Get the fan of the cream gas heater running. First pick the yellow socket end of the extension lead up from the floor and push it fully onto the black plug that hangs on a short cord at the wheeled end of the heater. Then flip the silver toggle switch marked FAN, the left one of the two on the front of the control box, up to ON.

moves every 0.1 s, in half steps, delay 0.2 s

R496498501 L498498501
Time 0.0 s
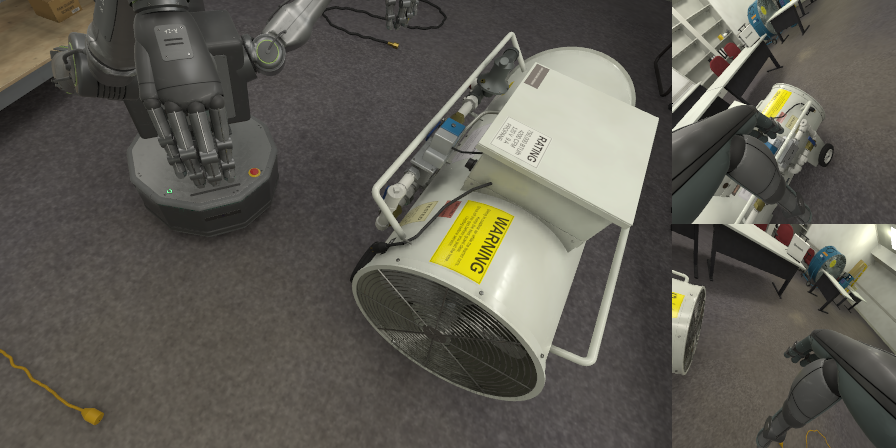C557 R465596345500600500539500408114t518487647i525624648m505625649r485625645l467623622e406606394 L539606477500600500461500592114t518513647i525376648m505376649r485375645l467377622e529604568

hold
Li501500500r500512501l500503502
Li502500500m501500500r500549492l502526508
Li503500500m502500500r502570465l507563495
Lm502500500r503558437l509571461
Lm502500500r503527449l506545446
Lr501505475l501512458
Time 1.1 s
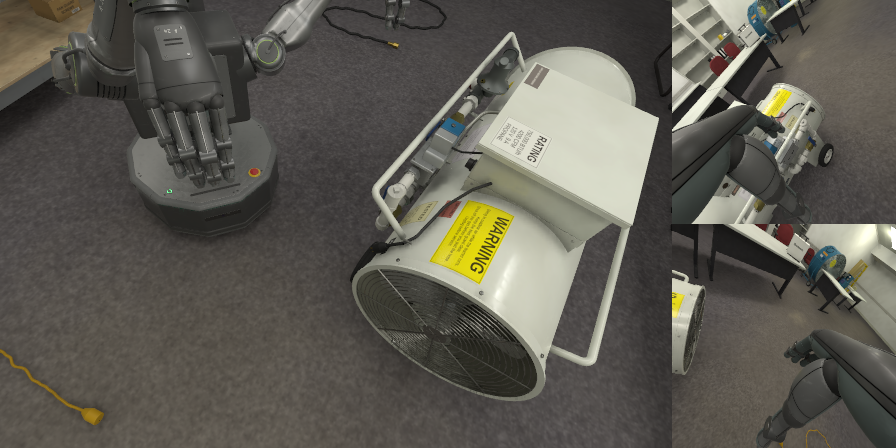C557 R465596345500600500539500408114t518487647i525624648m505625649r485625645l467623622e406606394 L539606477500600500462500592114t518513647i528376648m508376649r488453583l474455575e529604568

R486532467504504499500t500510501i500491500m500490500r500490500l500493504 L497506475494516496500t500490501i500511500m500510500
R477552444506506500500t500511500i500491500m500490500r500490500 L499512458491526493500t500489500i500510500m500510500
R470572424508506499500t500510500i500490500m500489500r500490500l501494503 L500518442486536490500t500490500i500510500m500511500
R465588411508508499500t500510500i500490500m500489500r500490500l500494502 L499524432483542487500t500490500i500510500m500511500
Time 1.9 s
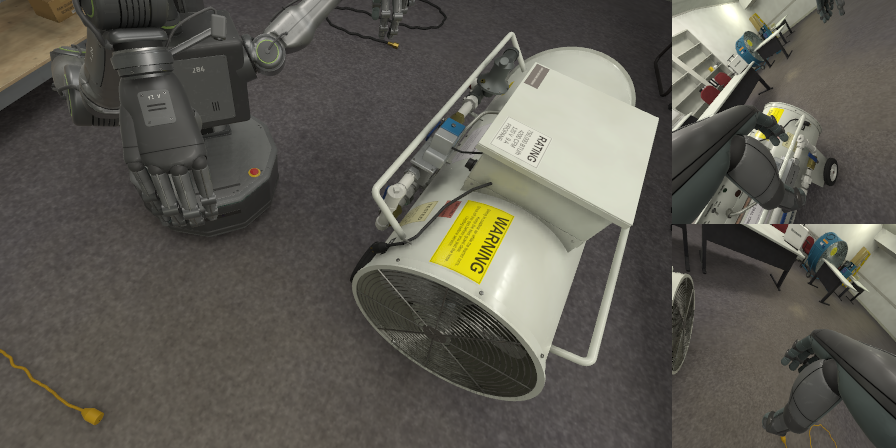C557 R460610330500600505534505406078t518507648i525603649m505603649r485604645l467609629e403617384 L539610466506599491484510598077t518493648i528400649m508397649r488452579l474453571e537609564

R449612412509510501500t500502500i500497500l500496500 L485536425480546486500t500497500
R446614416509512501500t500505500i500496500 L483538425480546486500t500494499i500504499m500504499r500500499l501500499
R445614420508512499500t501527496i500486499m500493499 L479540427478546487500t501477496i499512498m500511497r500500497l501500497
R442616423506512500500t500501500i500499500m500499500l500499500 L478542427478548487500t500499500i501500500m500501500r500500499l500501500
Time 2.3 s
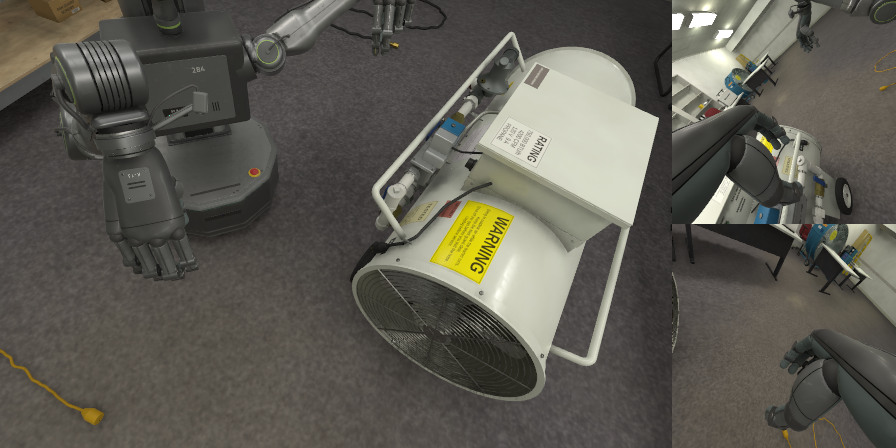C557 R453627316501600510529509405064t518514648i525596649m505596649r485596645l467600630e398630375 L538615453509597479510520597063t518485648i528405649m508404649r488452579l474453571e545615558

R441618426506512500500i500503500m500501500 L473546427478548487500t500507501i501495501m500497501r500500501e554568444
R440618430506512500500 L472548429476546487500l500500502e547562449
R437618434504512500500 L469550433476544486500e542562451
R434618437504512499500 L465552434476544487500e548578440
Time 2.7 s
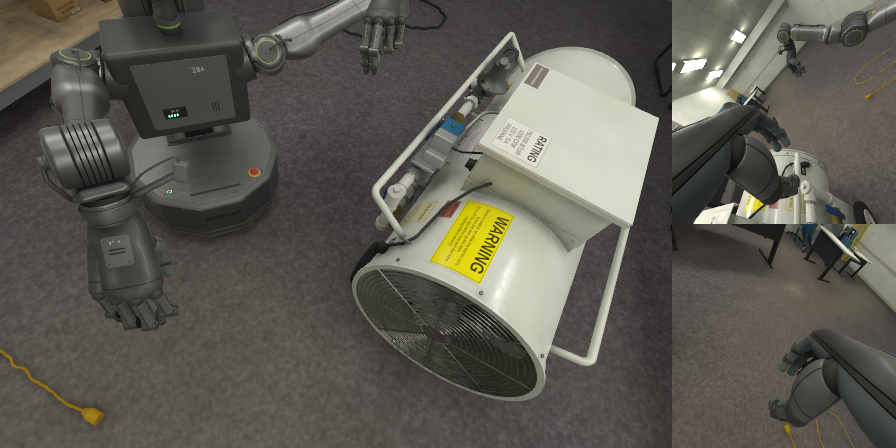C557 R445645304502599514523513404053t518522648i525592649m505593649r485596645l467598630e392643368 L535622441509594466536529589053t518478648i528408649m508408649r488452578l474454570e555626550

R434620441504512500500 L461556435474544488500e548586433
R432620444504512500500 L460558438474544488500e546594428
R429620447503512501500 L457562441472544489500e541598427
R429620452502512499500 L454562444472544489500e538604424
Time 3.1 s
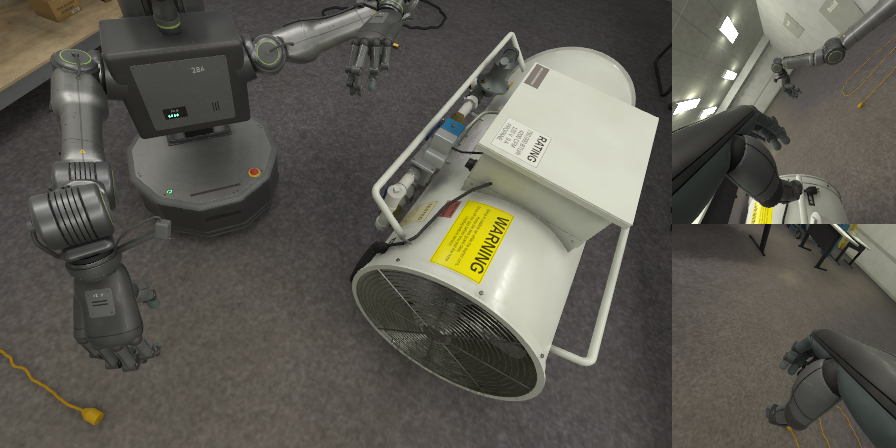C557 R435663294503599516517516403059t518517648i525594649m505594649r485596645l467598630e385657363 L530630430506588453558536573060t518483648i529405649m508406649r488452579l475453571e561636541

R428620454500512500500 L450564446471544490500
R425620457500512500500 L447566449471542490500
R423620460500512500500 L445568450471542490500
R423622464500514500500 L444568452469540490500
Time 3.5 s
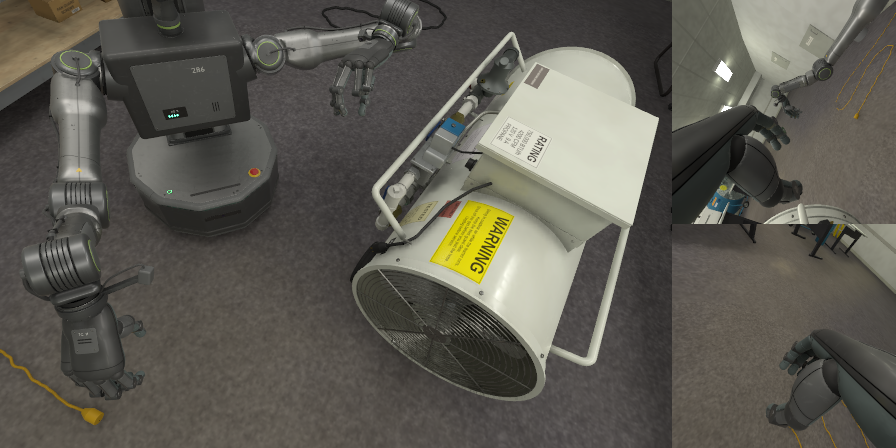C557 R425682286504598518511517402059t518517648i525594649m505594649r485596645l467598630e378671360 L523639420499580440575541552060t518483648i529405649m508406649r488452579l475453571e567650531

R422620467500514500500 L441570456467540491500
R419620470498514501500 L440572458465538492500
R418618473497514499500 L437572461465538492500
R419620477496514500500 L435572462465536492500
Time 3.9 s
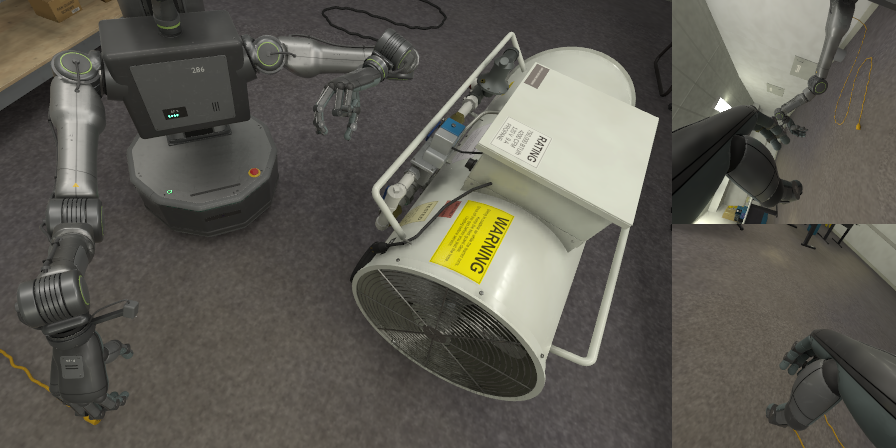C557 R413701279505598518504517402059t518517648i525594649m505594649r485596645l467598630e369684359 L515650412488569429586543527060t518483648i529405649m508406649r488452579l475453571e570668519

R417618477496514500500 L434572465463534492500
R416618480496514500500 L432572465461534493500
R415616482495514498500 L431572468460534491500
R415616484493514498500 L429574471460532491500
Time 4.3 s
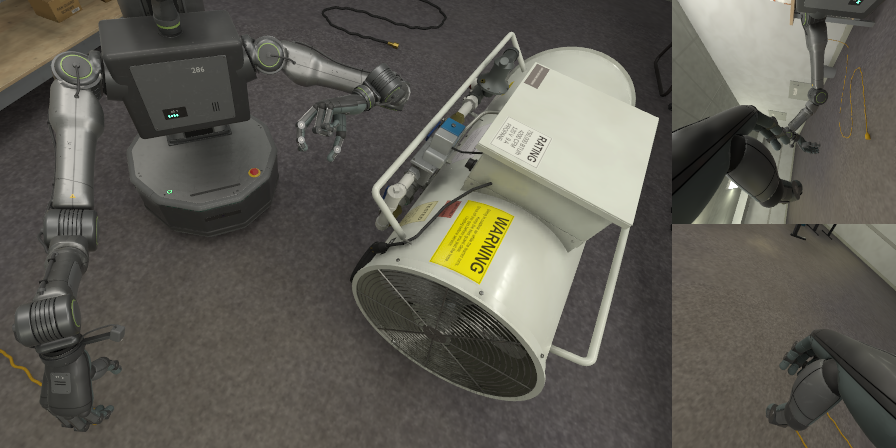C557 R401720275506599515496516401059t518517648i525594649m505595649r485596645l467598630e360698360 L504661405476556420591542502060t518483648i529405649m508406649r488452579l475453571e568689506

R414616487490514497500 L429572471459530492500
R413616489490514497500 L429574471459530492500
R414614491490514497500 L429572469457530494500
R412614494490516497500 L429572469457528494500
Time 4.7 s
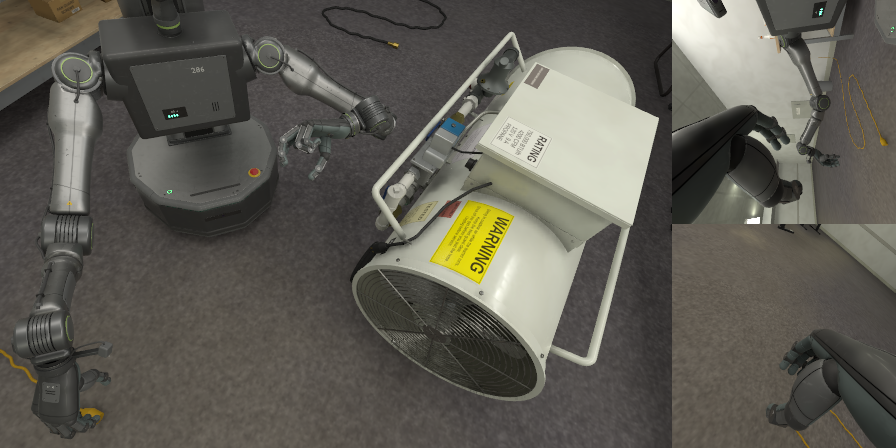C557 R388738272508599512489513401059t518517648i525594649m505595649r485596645l467598630e351710364 L493671400464539415591535477060t518483648i529405649m508406649r488452579l475453571e559711495

R411614495489516498500 L429572469457526492500
R409614497489516498500 L429572471457526492500
R408614500486516497500 L429572469459526492500
R409612502486516497500 L429574469459528492500
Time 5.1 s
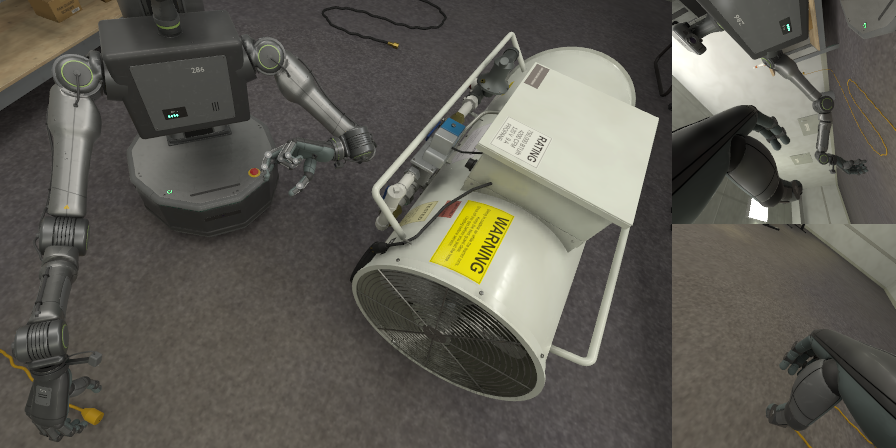C557 R375756270510599506481508402059t518517648i525594649m505595649r485596645l467598630e341721369 L482682395452520415587524457060t518483648i529405649m508406649r488452579l475453571e544731484

R408612504486516497500 L427576465459528492500
R407610507486514497500 L427576465457530492500
R406610511486514497500 L430578466459530492500
R407610515486514497500 L433576467459530494500
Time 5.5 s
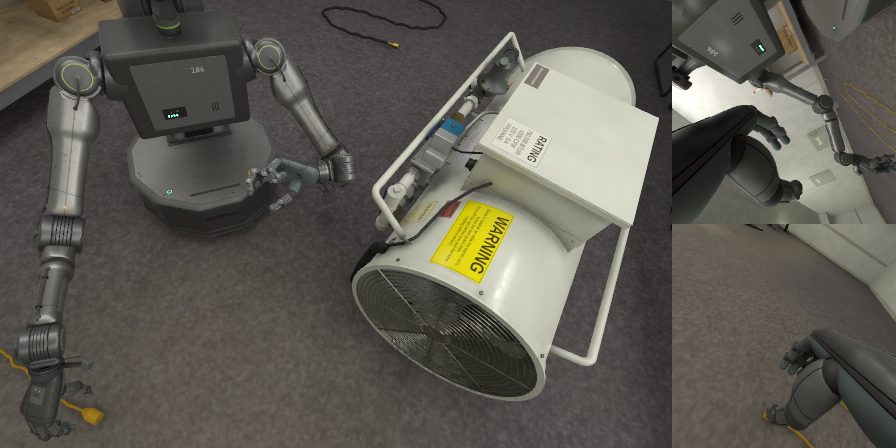C557 R361774270512599498473502404059t518517648i525594649m505595649r485596645l467598630e332731376 L470693390440503420580509441060t518483648i529405649m508406649r488452579l475453571e525746475

R411604518486512497500 L436574470463530492500
R413598519489512498500 L441570473466530493500
R426582519490510497500 L449558478473528495500
R444560516493508498500 L462544484480522497500
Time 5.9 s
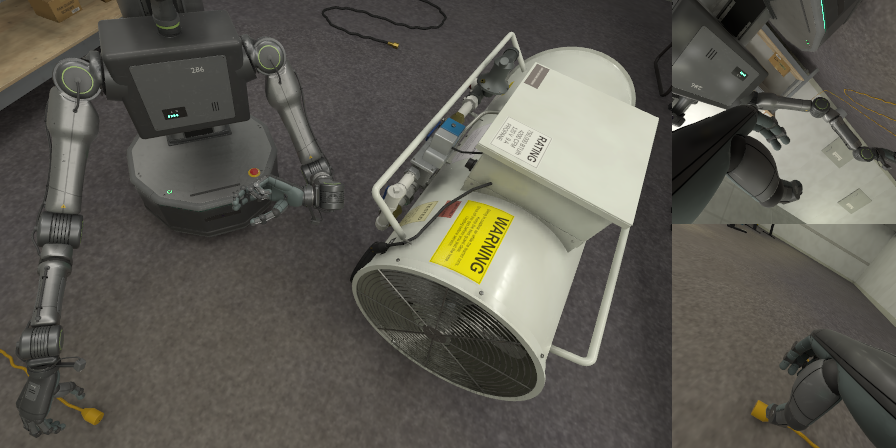C557 R347791271514599491466496406059t518517648i525594649m505595649r485596645l467598630e324739384 L459705385428488431569492429060t518483648i529405649m508406649r488452579l475453571e508753467

R464538511 L477526489489514498500
L488514496
hold
R499500503498500501500
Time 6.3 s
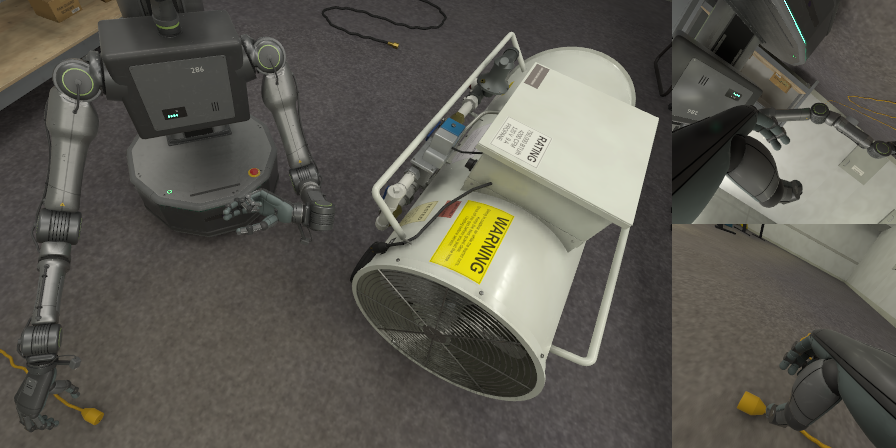C557 R337802273514598486462492408059t518517648i525594649m505595649r485596645l467598630e319742389 L452712382420481443560481422060t518483648i529405649m508406649r488452579l475453571e498754461

hold
hold
hold
R500496500
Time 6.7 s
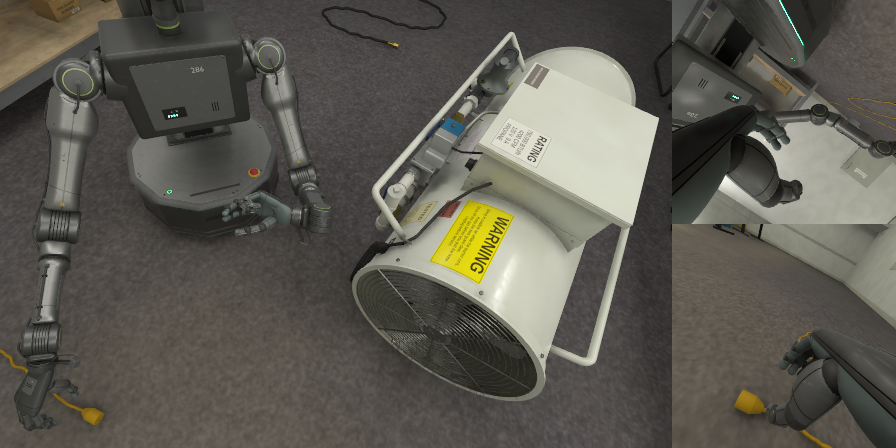C557 R336804274514598485462491408059t518517648i525594649m505595649r485596645l467598630e319743389 L451713382419481444558480421060t518483648i529405649m508406649r488452579l475453571e497754461

R500494500
R500492500 L503496501
hold
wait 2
L501498502
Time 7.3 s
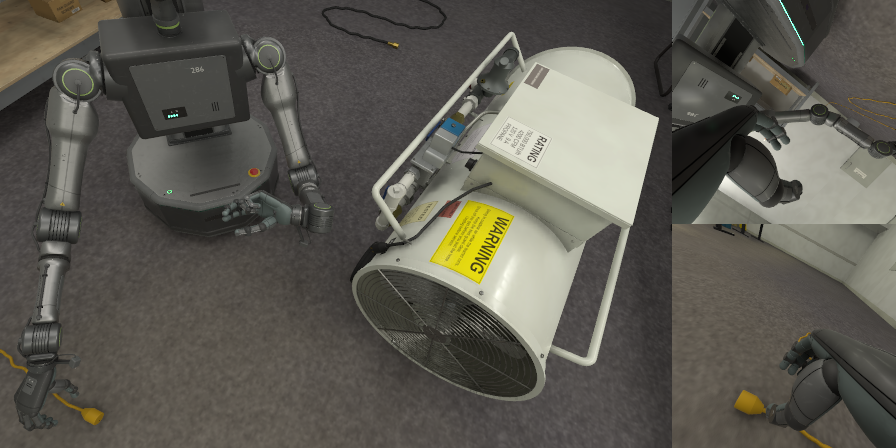C557 R336803273514598485462491408059t518517648i525594649m505595649r485596645l467598630e318743389 L452713382419482444559480421060t518483648i529405649m508406649r488452579l475453571e497754461

R500502500e503504497 L501504502e500506500
R500516500e503518497 L501518502e500520500
R501536502e504536499 L501536502e500538500
R501552502e506550498 L501552502e498550501
R501558502e506556498 L501560502e498556501
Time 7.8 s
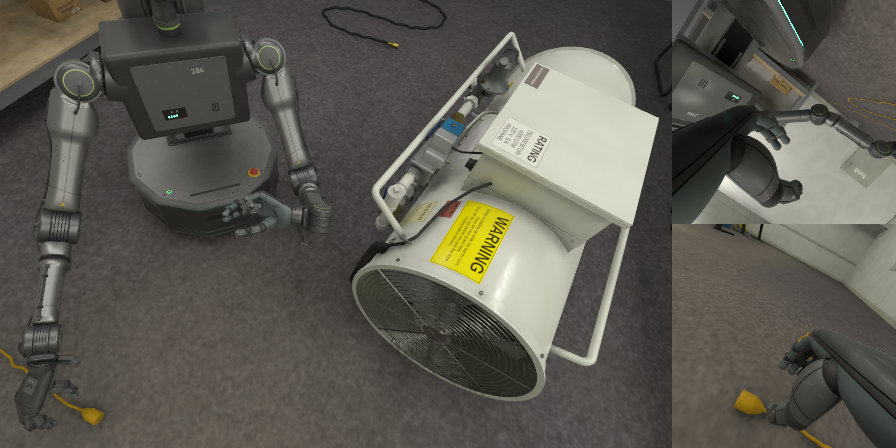C557 R336804273514598485462491408059t518517648i525594649m505595649r485596645l467598630e318744389 L452714382419482444559480421060t518483648i529405649m508406649r488452579l475453571e498755461

R500554500e504556499 L501556502e500556500
R500538500e501548497 L501542502e501548497
hold
hold
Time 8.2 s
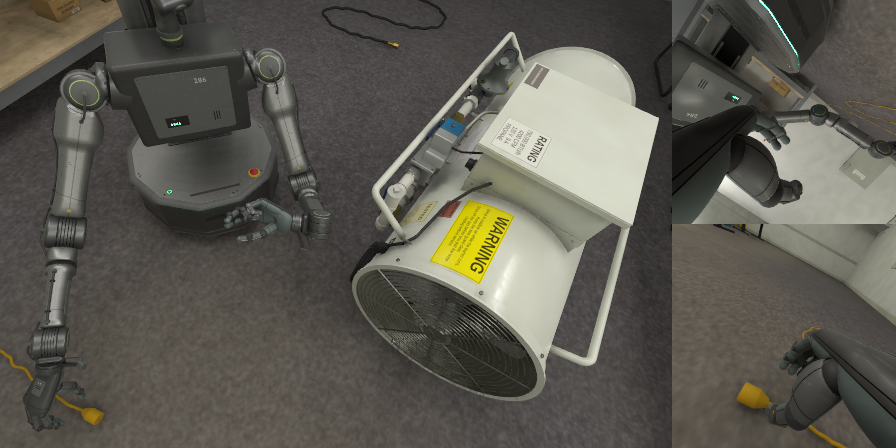C557 R336814274514598485462491408059t518517648i525594649m505595649r485596645l467598630e319751389 L452723382419482444559480421060t518483648i529405649m508406649r488452579l475453571e497763461

hold
hold
R501508502t500502500i500498500m500499500r500499500l500499500
R501518502t500505500i500495500m500495500r500495500l500496500
R501538502501500502500t500509500i500492500m500492500r500492500l500492500
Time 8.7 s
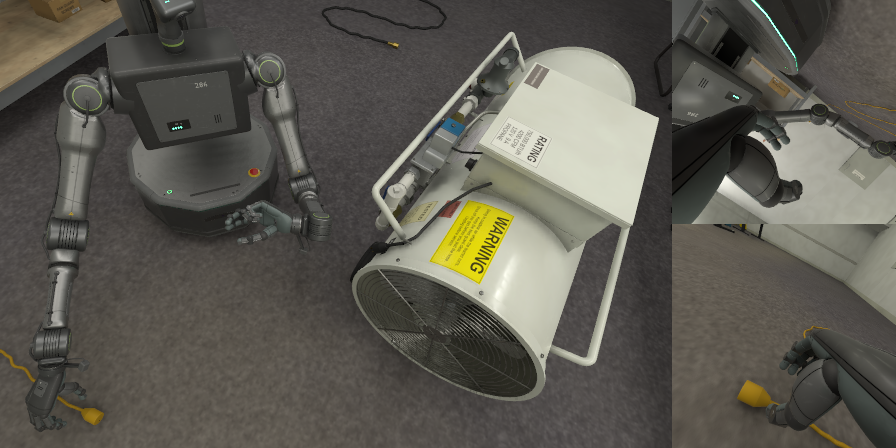C557 R336815273514598485462491408059t518517648i525594649m505595649r485596645l467598630e318755389 L452725382419481444559480421060t518483648i529405649m508406649r488452579l475453571e498767461

R501552502t500505500i500495500m500490500r500490500l500490500
R501562502t500504500i500495500m500495500r500495500l500495500
R501562504t500504500i500495500m500496500r500496500l500496500
R501554504t500500499i500499500m499500500r500498500
